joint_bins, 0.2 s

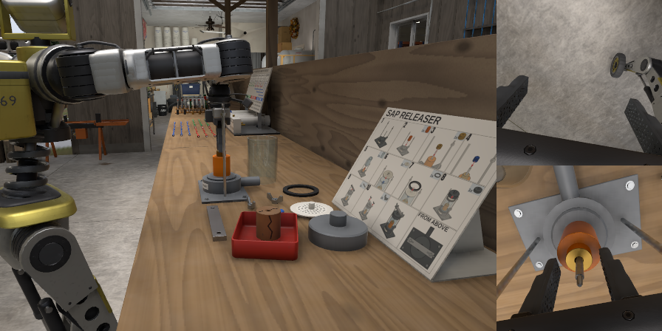R joints 97 35 -100 95 -85 83 -86, 467 -140 141, 0 0 -100, -56 -83 0, 45. L joints 63 132 -61 111 109 -91 -16, 160 553 252, 0 0 -100, 0 -100 0, 110. Torso joints 450. Base. Camera -244 -986 342, 68 70 -23, 71 -70 -1

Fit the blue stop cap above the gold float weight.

139 128 136 123 138 142 123 105 128 128 128 128 128 128 128 255 128 128 128 128
